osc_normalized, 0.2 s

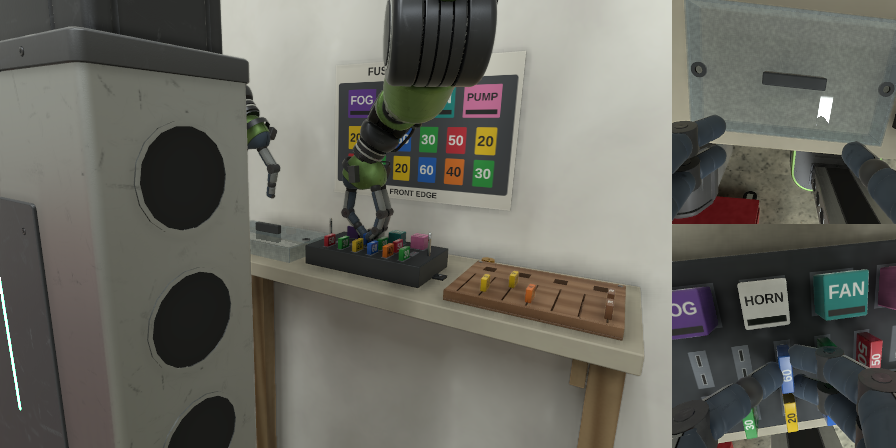R 448 53 917, 0 -10 -100, -2 -99 10, 2, tips 0 -8 143, 12 11 146, -12 11 146. L 404 312 986, 4 1 -100, -1 -100 -1, 80, tips 0 49 145, 12 -48 147, -12 -48 147. Base. Camera -296 -344 1118, 83 52 -22, 54 -84 1

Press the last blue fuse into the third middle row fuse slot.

[0.000, 0.001, -0.035, 0.000, 0.000, 0.000, 1.00, 0.000, 0.000, 0.000, 0.000, 0.000, 0.000, 0.000, 0.000, 0.000, -0.002, -0.001, 0.002, 0.000, 0.000, 0.000, -0.28, 0.000, 0.000, 0.000, 0.000, 0.000, 0.000, 0.000, 0.000, 0.000, 0.000, 0.000, 0.000]
